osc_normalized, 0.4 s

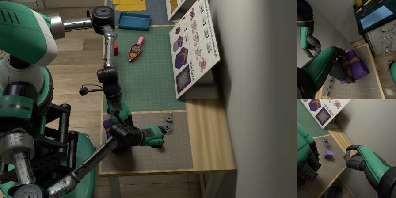R 523 -227 948, 7 5 -100, 91 41 8, 0, tips 33 78 94, 29 110 121, 5 40 64, -10 37 59, -22 37 55. L 396 -136 920, 1 0 -100, -32 95 0, 87, tips 15 4 125, 21 -98 126, 4 -97 125, -12 -96 121, -28 -94 107. Base. Camera 464 -889 2154, 4 58 -81, 100 -5 1

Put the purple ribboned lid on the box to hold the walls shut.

[0.000, 0.000, 0.000, 0.000, 0.000, 0.000, 1.00, 0.000, 0.000, 0.000, 0.000, 0.000, 0.000, 0.000, 0.000, 0.000, 0.000, 0.000, 0.000, 0.000, 0.000, 0.000, 0.009, 0.012, -0.017, -0.082, 0.037, 0.001, -0.50, 0.000, 0.000, 0.000, 0.000, 0.000, 0.000, 0.000, 0.000, 0.000, 0.000, 0.000, 0.000, 0.000, 0.000, 0.000, 0.000, 0.000, 0.000]
